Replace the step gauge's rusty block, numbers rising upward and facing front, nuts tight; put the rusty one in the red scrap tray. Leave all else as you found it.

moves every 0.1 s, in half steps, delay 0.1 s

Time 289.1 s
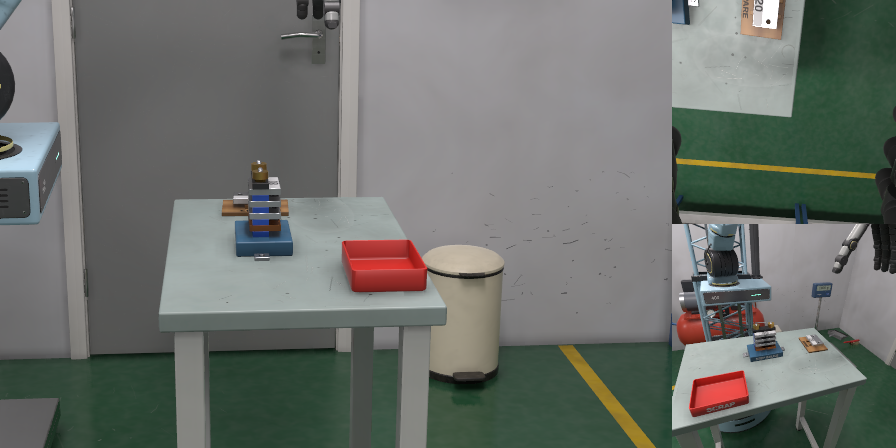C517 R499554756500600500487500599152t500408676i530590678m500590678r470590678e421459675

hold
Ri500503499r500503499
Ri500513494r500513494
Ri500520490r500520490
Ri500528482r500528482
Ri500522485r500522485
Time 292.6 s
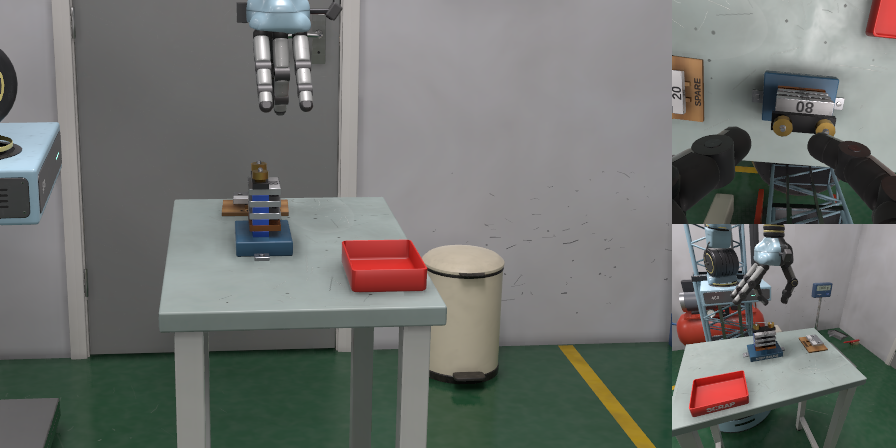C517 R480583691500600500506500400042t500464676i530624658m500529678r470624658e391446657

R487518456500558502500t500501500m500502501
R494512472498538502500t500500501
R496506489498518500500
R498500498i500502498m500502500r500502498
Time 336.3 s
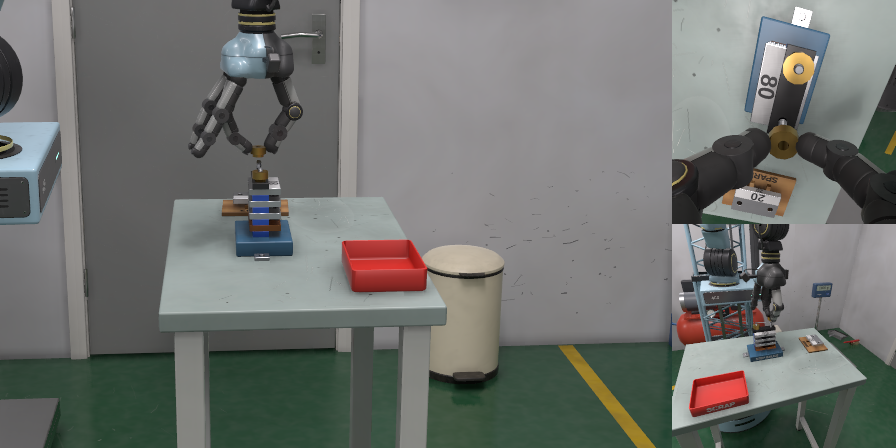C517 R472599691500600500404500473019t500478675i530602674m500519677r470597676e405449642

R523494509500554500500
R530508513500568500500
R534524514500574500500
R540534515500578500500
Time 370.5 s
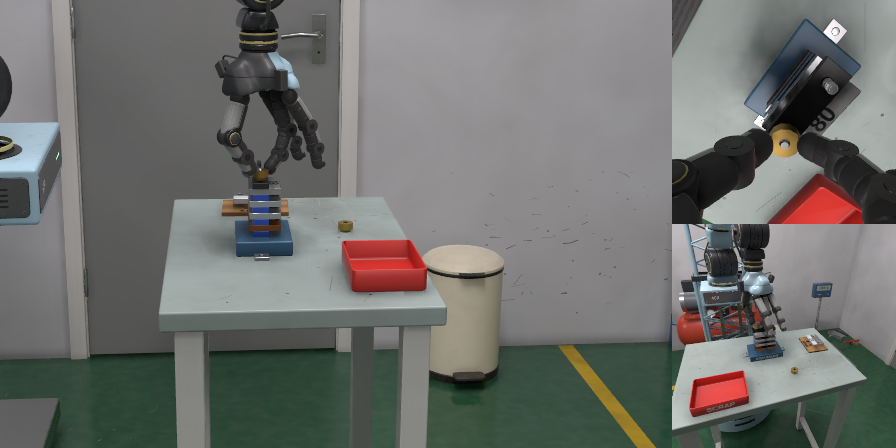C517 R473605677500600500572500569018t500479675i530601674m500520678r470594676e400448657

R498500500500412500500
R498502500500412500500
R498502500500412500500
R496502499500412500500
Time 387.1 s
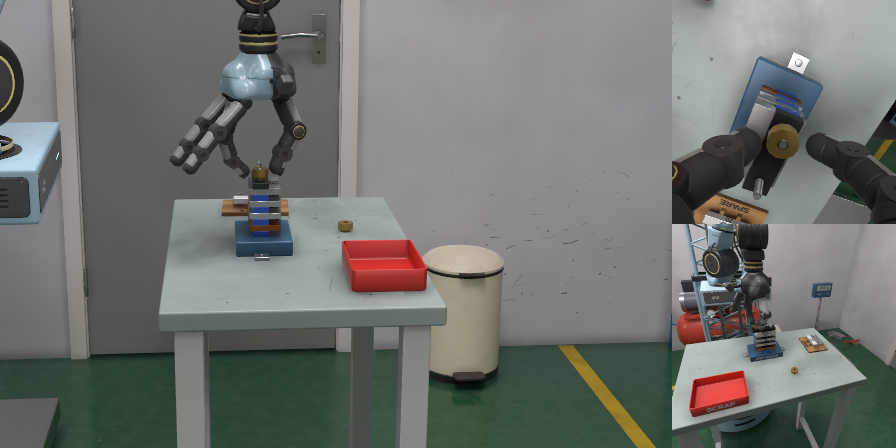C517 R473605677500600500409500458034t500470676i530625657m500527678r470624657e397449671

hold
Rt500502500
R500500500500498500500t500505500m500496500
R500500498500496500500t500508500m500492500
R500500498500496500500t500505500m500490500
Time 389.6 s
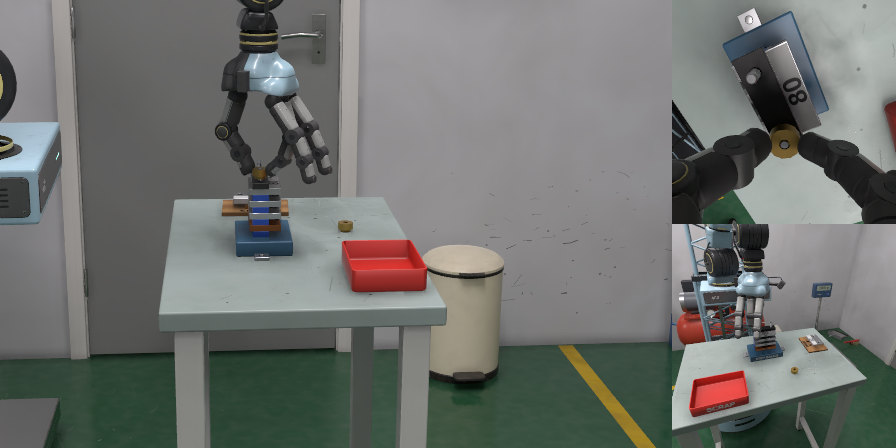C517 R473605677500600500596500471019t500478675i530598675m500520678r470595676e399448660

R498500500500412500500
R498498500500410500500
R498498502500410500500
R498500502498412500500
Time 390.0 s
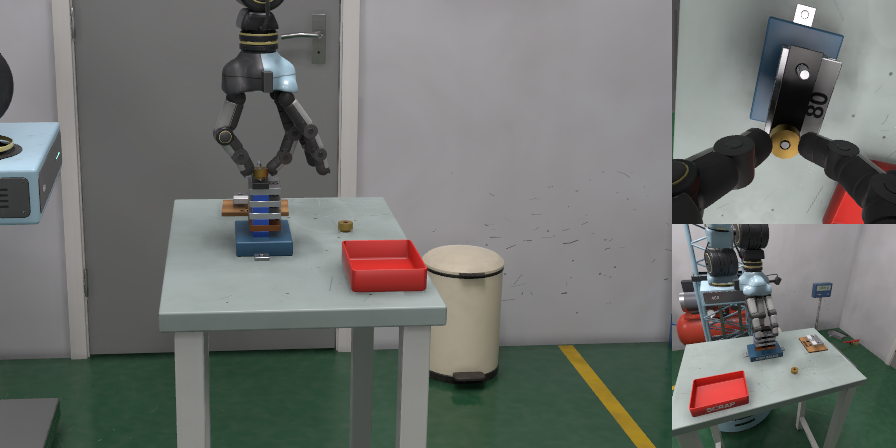C517 R473605677500600500594500535019t500479675i530596676m500521678r470595676e400448657

R498500500500412500500
R498498500500410500500
R498498500500410500500
R498500500500412500500
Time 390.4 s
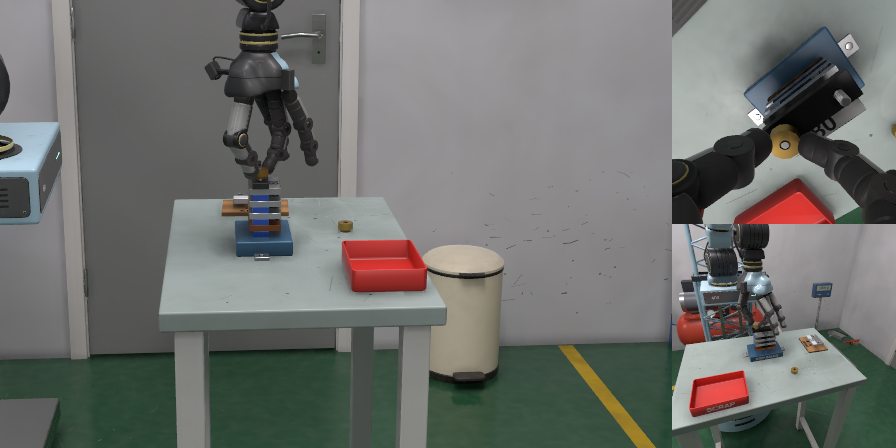C517 R473605677500600500553500585019t500479675i530596676m500520678r470595676e401448655

R498500500500412500500
R498500500500412500500
R498500500498410500500
R498500500498410500500
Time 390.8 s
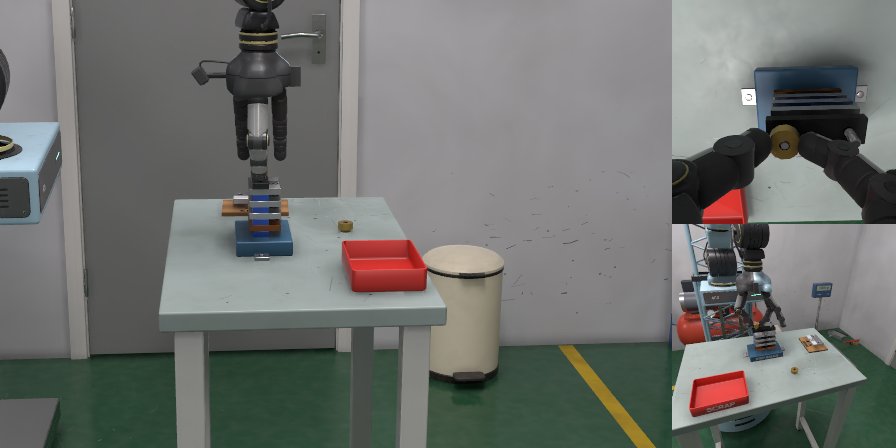C517 R473605677500600500491500600019t500478675i530596676m500520678r470595676e401448653

R498500500500412502500
R498500500500412502500
R500500500500412500500
R498500500500412500500e500500498
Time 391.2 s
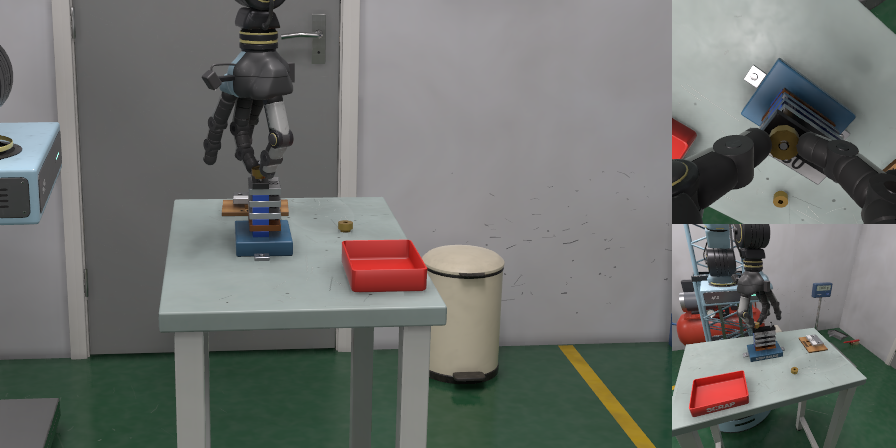C517 R473605677500600500432500573018t500478675i530596676m500520678r470595676e402448651

R498500500500412500500
R500502500500410500500
R498502500500416500500
R498500500500448500500
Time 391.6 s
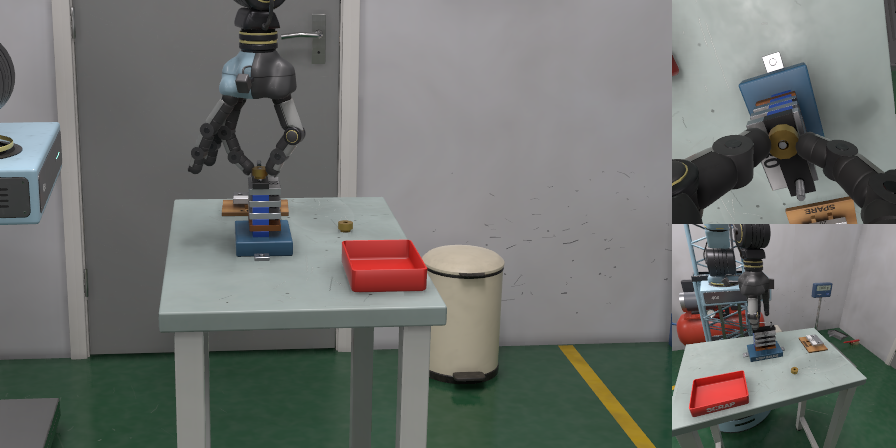C517 R473605677500600500401500517018t500478676i530596676m500519677r470595676e402448650

hold
R500500500500498500500
hold
Rt500507498i500499500m500489496
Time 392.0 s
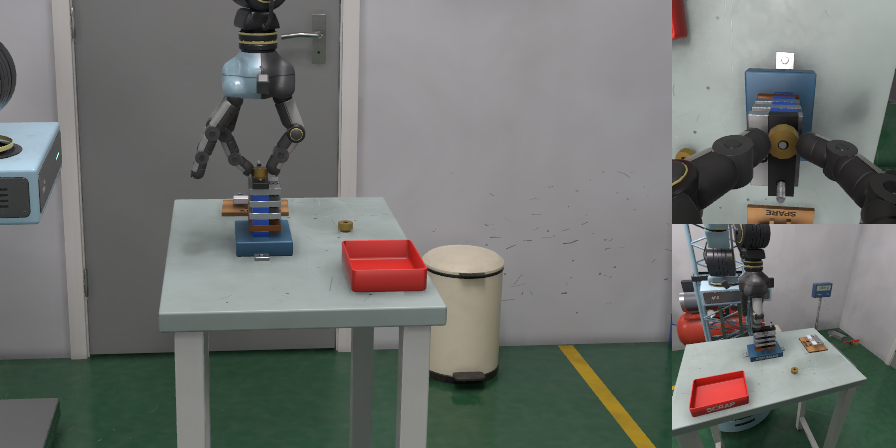C517 R473605677500600500400500493019t500478676i530596676m500519677r470595676e402448649

R498500498500504500500t500502499i500499500m500496499
R498500498500508500500t500499500i500501500m500501500
R498500500500520500500i500501500
R500500500500536500500t500499500m500501500
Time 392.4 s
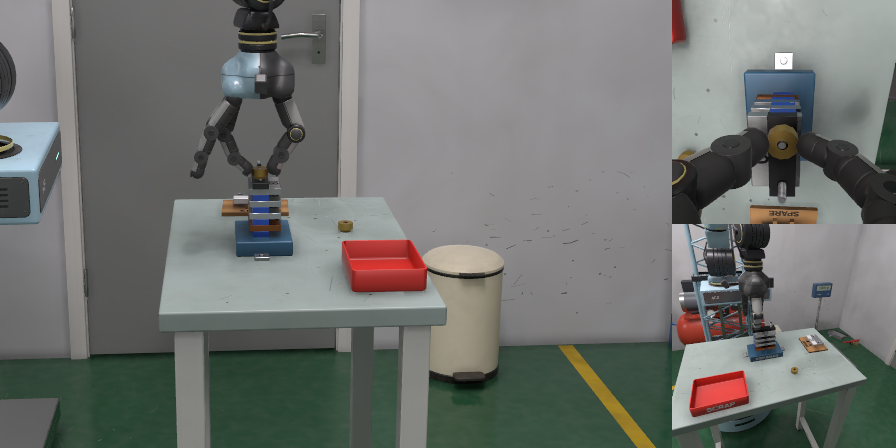C517 R473605677500600500400500497021t500476676i530596676m500520678r470595676e402448649

R500500500500560500500m500501500
R500500500500578500500t500497500m500503500
R500498500500588500500t500494500i500509495m500506500r500510495
R500498500500590500500i500516491r500517491
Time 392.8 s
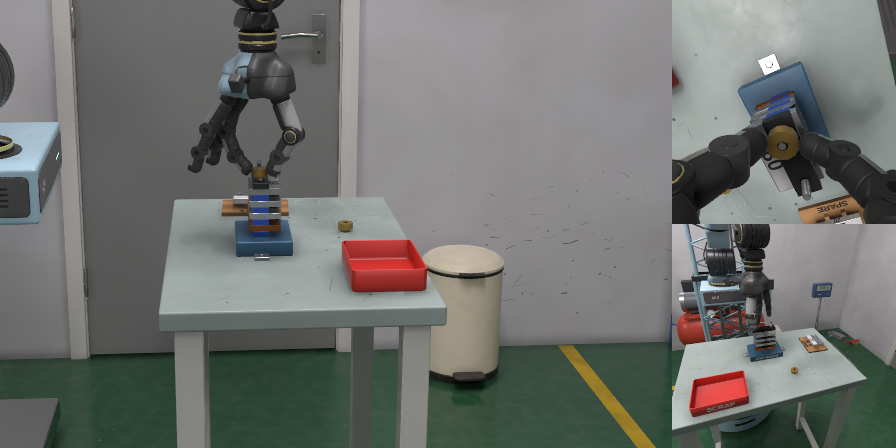C517 R473605677500600500410500543025t500474676i530596676m500522678r470595676e402448651

R500498500502590500500t500497500i500517490r500517490
R500500500502588500500i500515490r500516489
R500500500500588500500i500510492r500513490
R500500500500590500500i500509493r500512491
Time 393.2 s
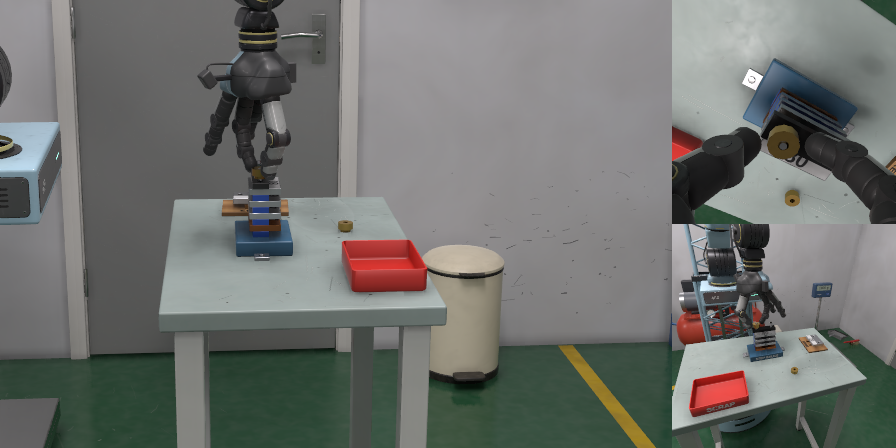C517 R473605677500600500455500589033t500470676i530615665m500527678r470614665e401448652

R500500500500590500500i500508493
R498500500500588500500
R500500500500588500500
R500500500500588500500r500501499
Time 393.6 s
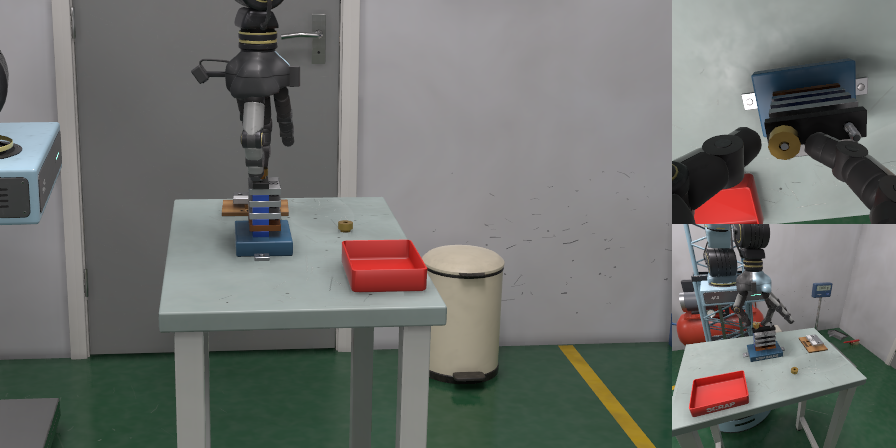C517 R473605677500600500518500598034t500470676i530624658m500527678r470624658e401448654

R500500500500590500500
R500500500502590500500
R500500500502588500500
R500500500500588500500
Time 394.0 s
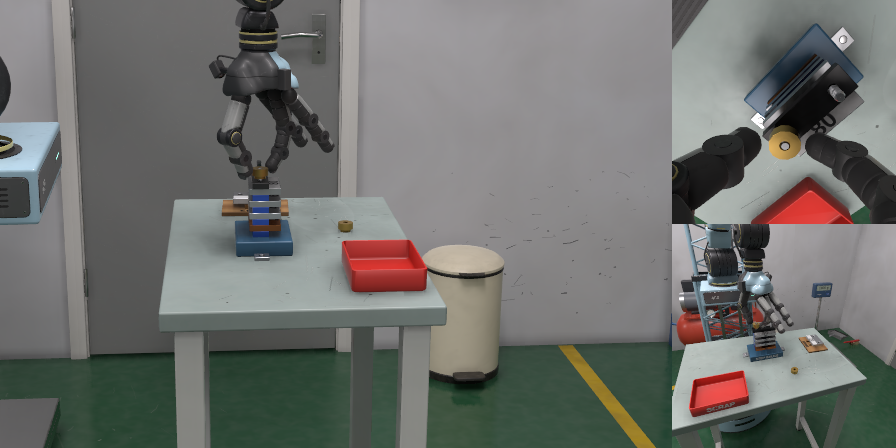C517 R473605677500600500575500566034t500470676i530624657m500527678r470625657e400448656

R500500502500588500500
R500498502500588500500
R500498498500590500500
R500500498500590500500
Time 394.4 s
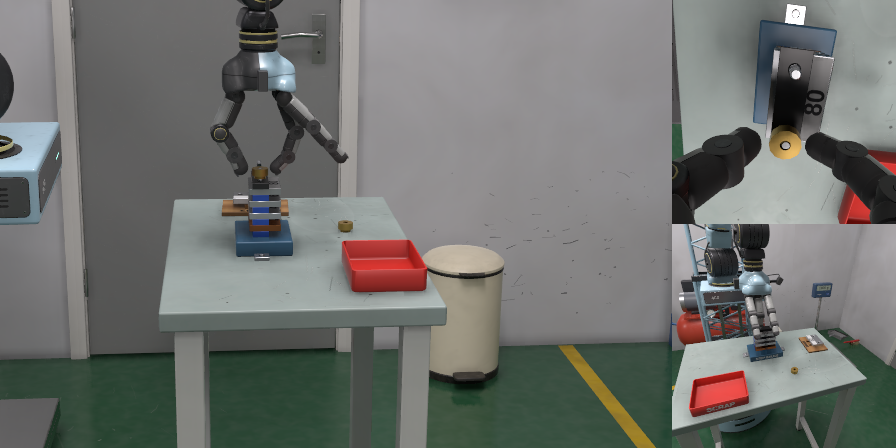C517 R473605677500600500600500508034t500470676i530624657m500527678r470625657e400448658

R500500500500588500500
R500500500500588500500
R500500500500588500500
R500500500500588500500
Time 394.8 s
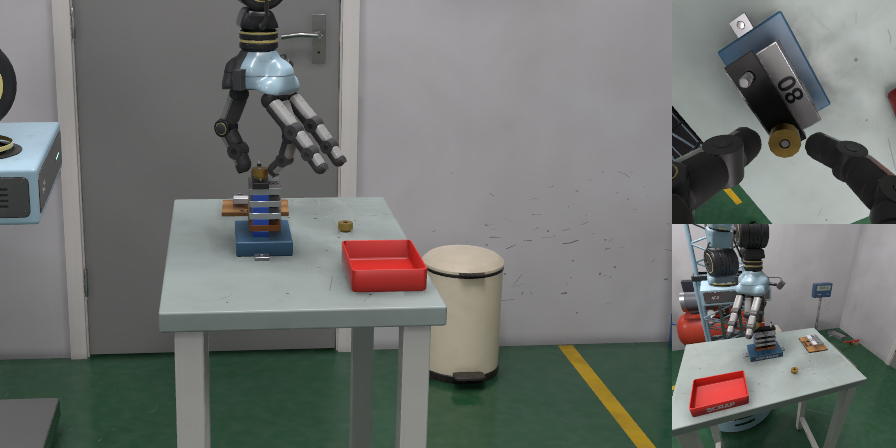C517 R473605677500600500584500445034t500470676i530624657m500527678r470625657e399448660

R500500500500590500500e494502517
R500500500500590500500
R500500500500588500500
R500500500500588500500
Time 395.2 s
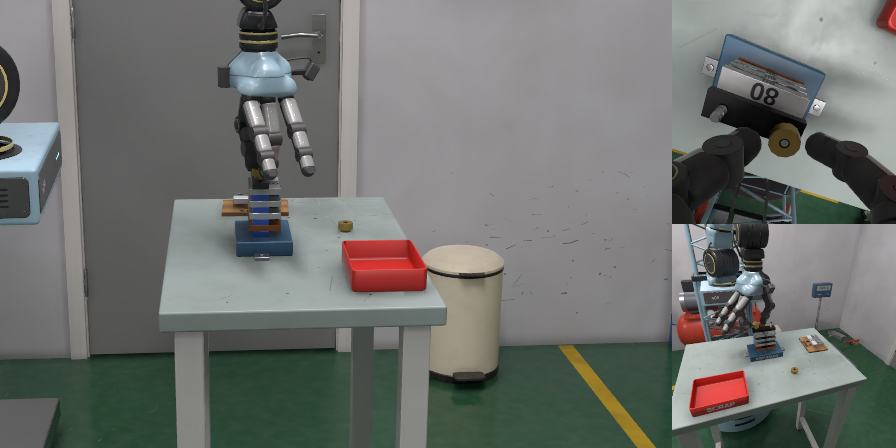C517 R473605677500600500533500405034t500470676i530624657m500527678r470625657e398448663

R500502500500588500500
R500502500500588500500
R500502500500586500500
R500502500500560500500
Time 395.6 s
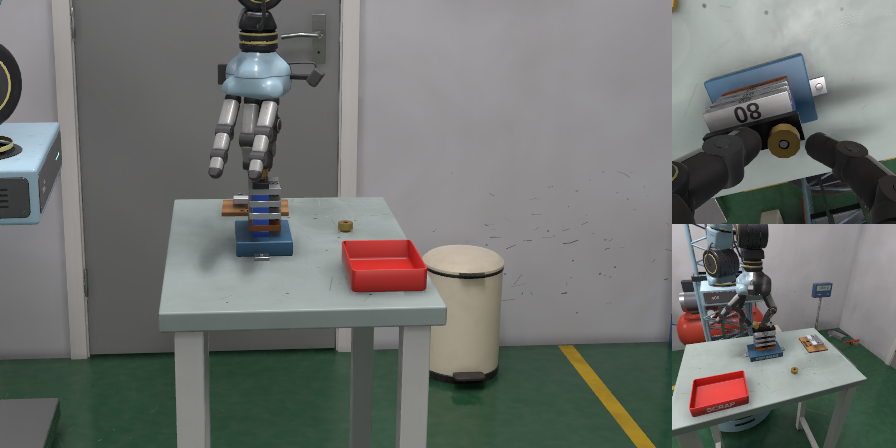C517 R473605677500600500469500405034t500470676i530624657m500527678r470625657e398449665

hold
R500500498500504500500
hold
Rt500501500
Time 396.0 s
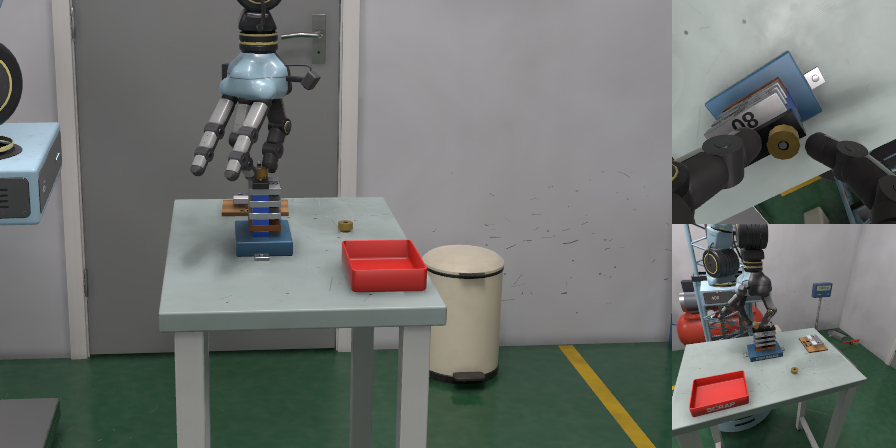C517 R473605677500600500451500413034t500470676i530624657m500527678r470625657e398449667

Rt500505500m500496500
R500500500500498500500t500508500m500493500
hold
R500500500500496500500t500504499i500499501m500495499r500498502
R500500500500494500500t500506498i500493505m500491497r500494505
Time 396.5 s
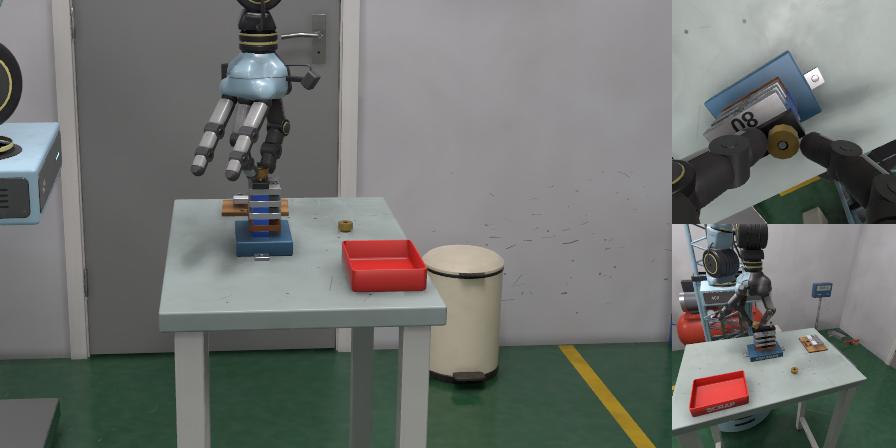C517 R473605677500600500452500412023t500476676i530624657m500522678r470625657e397449666

R500500500500490500500t500510496i500493506m500486494r500493506
R500500500500482500500i500492506m500486495r500493506
R500498500500472500500t500511496i500492506m500486495r500492506
R500498500500450500500t500510497i500492506r500492506
